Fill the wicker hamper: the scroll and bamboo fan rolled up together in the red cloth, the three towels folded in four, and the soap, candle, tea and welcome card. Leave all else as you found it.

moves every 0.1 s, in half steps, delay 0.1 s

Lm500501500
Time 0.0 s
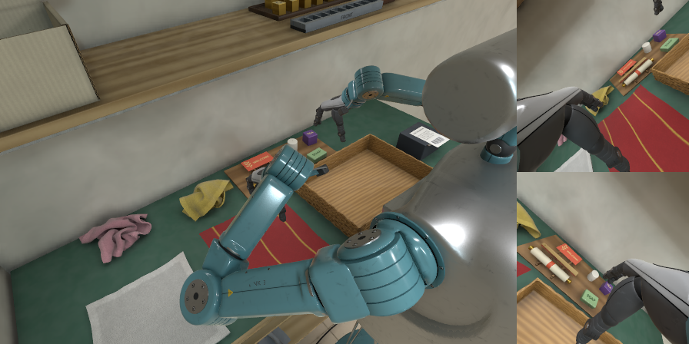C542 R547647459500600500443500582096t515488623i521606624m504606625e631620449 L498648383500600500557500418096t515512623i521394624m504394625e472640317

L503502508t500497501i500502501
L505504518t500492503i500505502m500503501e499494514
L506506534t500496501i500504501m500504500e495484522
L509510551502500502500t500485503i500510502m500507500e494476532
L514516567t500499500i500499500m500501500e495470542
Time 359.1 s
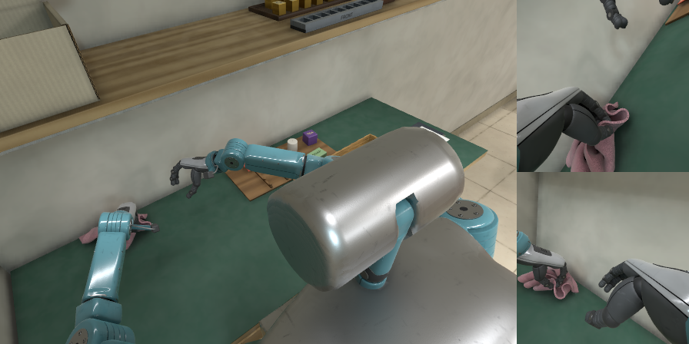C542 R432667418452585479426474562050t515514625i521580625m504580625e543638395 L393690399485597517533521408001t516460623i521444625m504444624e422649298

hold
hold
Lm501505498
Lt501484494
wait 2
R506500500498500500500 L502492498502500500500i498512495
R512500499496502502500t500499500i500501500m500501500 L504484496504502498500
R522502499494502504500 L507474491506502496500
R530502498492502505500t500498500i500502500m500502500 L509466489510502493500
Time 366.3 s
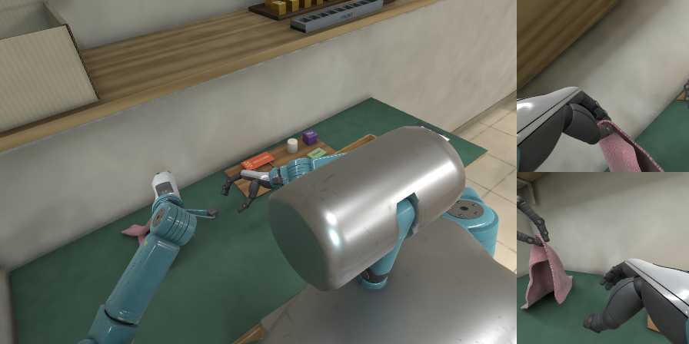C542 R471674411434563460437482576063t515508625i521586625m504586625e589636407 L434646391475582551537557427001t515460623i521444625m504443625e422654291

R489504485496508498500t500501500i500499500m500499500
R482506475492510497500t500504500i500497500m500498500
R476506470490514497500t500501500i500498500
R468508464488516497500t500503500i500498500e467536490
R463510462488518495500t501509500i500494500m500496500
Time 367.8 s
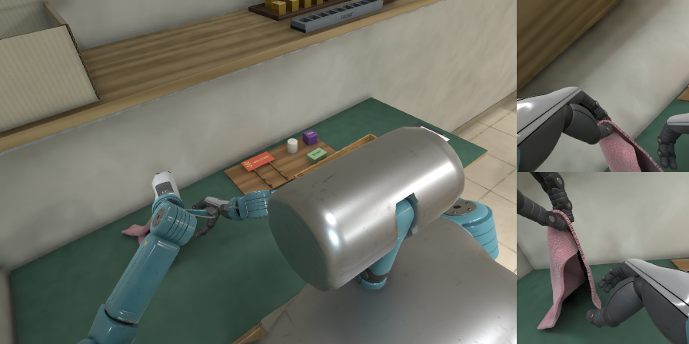C542 R441681392429561464455500589045t515517624i521577625m504578625e558654396 L434646391475582551537557427001t515460623i521444625m504443625e422654292

R468506506t500499500
R478504503i500501500
R488502503
hold
hold
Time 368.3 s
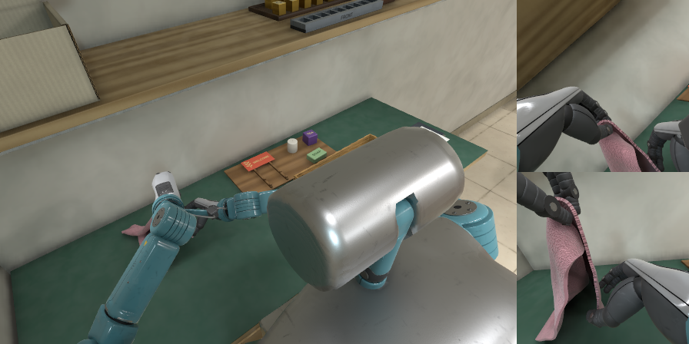C542 R436682393429561464455500589046t515516624i521577625m504577625e553653394 L434646391475582551537557427001t515460623i521444625m504443625e422654292

hold
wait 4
Rt500501500i500499500m500499500
Rt500503500i500498500
Rt501509499i500494499m500497499
Rt500504500i500497500m500498500
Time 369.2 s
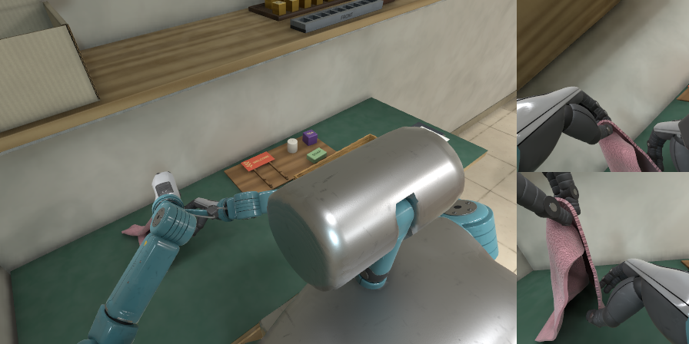C542 R436682393429561464455500589043t515518624i521576625m504577625e554653394 L434646391475582551537557427001t515460623i521444625m504443625e422654291

Rt500510498i500493499m500496499
Rt499498500i500501500m500501500
Rt500506499i500496499m500498499
Rt501511498i500493499m500496500
R500500498t501514497i499490498m500494499
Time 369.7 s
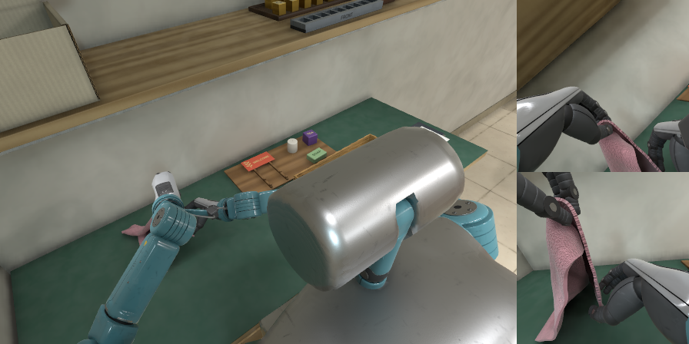C542 R436682393429561465455500589031t515525623i521570625m504574624e554653394 L434646391475582551537557427001t515460623i521444625m504443625e422654291

Rt501514496i499491498m500494499
Rt501509498i500493499m500495499
Rm500496500
Rt500504500i500496500m500496500
Rt500504499i500496499m500496500
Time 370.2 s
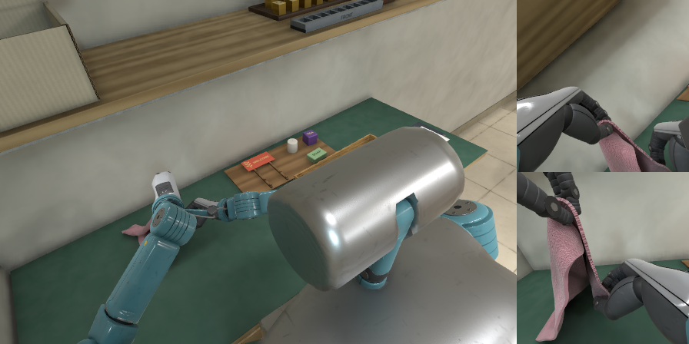C542 R436682392429561465455500589006t517541620i521559623m504566624e554653394 L434646391475582551537557427001t515460623i521444625m504443625e422654291

R498500500t500505499i500495499m500496500
Rt500506498i500494498m500496499
Rt500507498i499493498m500496499
Rt500507498
Rt500508498i500492498m500498500
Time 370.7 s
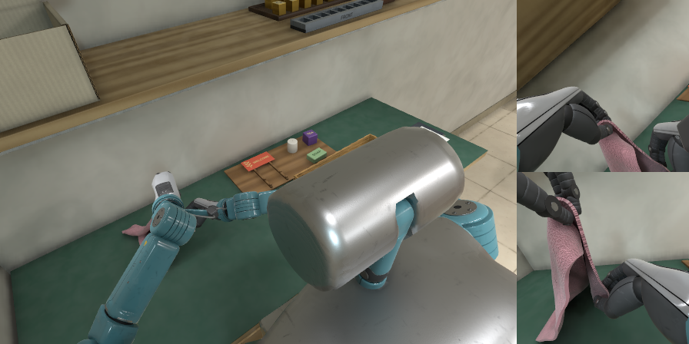C542 R435682392429561464455500589002t517542621i521558623m504560623e553653394 L434646391475582551537557427001t515460623i521444625m504443625e422654291

Rt500508497i500491497m500498500
Rt500509497
Ri499490497m500498500
hold
Rt500510497m500498500
Rt501511496i500489497
Ri500489496m500498499
Rt501512495i500488496m500497499
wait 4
Ri499488496
hold
hold
R506498504502500498500t500513495i499488495m500498500 L500498500
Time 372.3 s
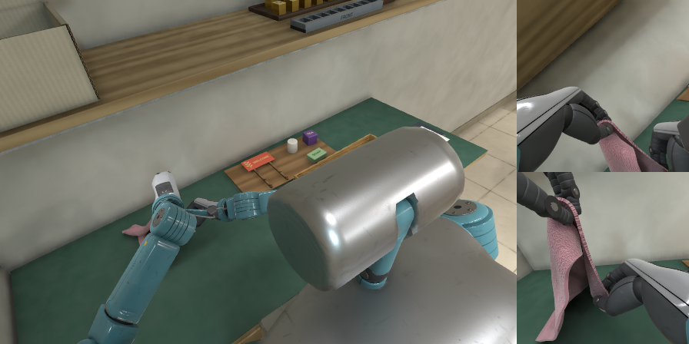C542 R435682392429561465455500589000t517542622i522557625m504555623e553653394 L434646391475582551537557427001t515460623i521444625m504443625e422654291

R513492509506498496500 L500494502500502498500
R523484519510496493500 L500490502502504496500
R534478524513494491500t500514495m500497499 L500488502502506494500
R542470529517494491500e534458532 L498486502501508492500
R544462531519492489500i498487495 L498482504501508492500
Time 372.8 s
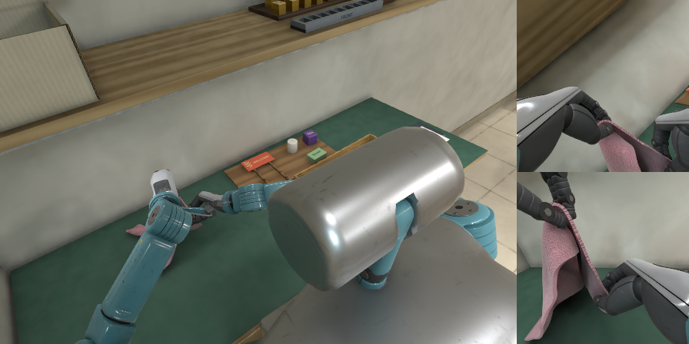C542 R441679397434568468452495588000t517543623i522557625m504555624e557650398 L434644391479582553536556426001t515460623i521444625m504443625e421654291

R544458533519492487500 L500482504499508492500
R542458531519494487500 L502480504499508492500
R538454528521494487500t501514494 L500480504501508492500
R536450526521494487500 L500480504501508492500
R534446524521496489500i500486495 L500480504499508492500
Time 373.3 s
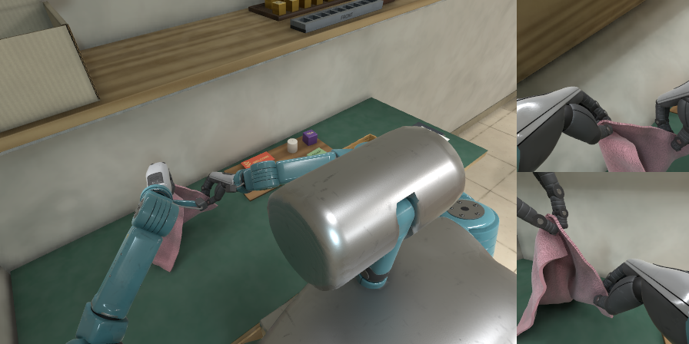C542 R454666406445581480445483582000t516543623i520557625m504555624e567634406 L434638392491583554535554423001t515460623i521444625m504444625e420650291

R534444524521496489500e521446515 L502480504499508492500
R530440522523496488500e519440513 L502480506499508492500
R527438520523498486500m501497499 L500478506499508492500
R525438516523498486500 L502478506499508492500
R523436517523498488500 L502478506499508492500
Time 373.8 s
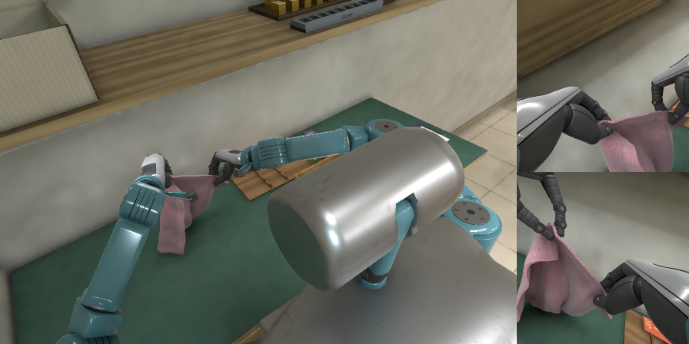C542 R462651412454589496441473576000t517543623i522557626m505554624e571620409 L435633394501584554533551420001t515460623i521444625m504444625e419647293

R521434515523498488500 L504480506499508492500
R517434513523500488500 L502480506499508492500
R515434511525500488500 L502478506499508490500
R513436509525502488500e496450494 L502480506499508490500
R511442507521502491500e493452492 L502482506501508492500
